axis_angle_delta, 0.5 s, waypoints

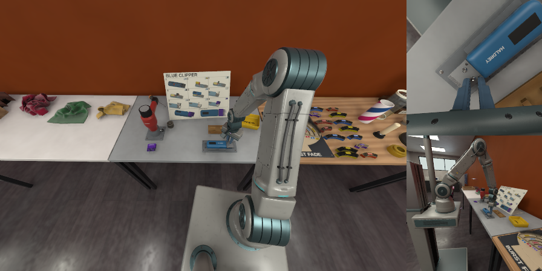R 479 78 41, 1 0 -100, 49 87 0, 12. Base. Camera -4 162 730, 58 9 -81, 16 -99 0

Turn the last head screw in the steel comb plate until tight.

position: -0.6 -0.2 0.0; rotation: 0.00 0.00 -1.00 58.3; gripper: 0.0
base: 0.0 0.0 0.0
